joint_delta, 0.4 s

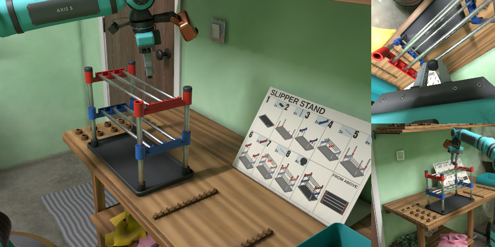R joints -1 -7 87 5 92 6, 597 29 352, 13 9 -99, 6 99 9, 25. Base. Camera 428 -1048 671, 23 88 -41, 97 -25 2

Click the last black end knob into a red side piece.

R608493494489571428475 B500500500
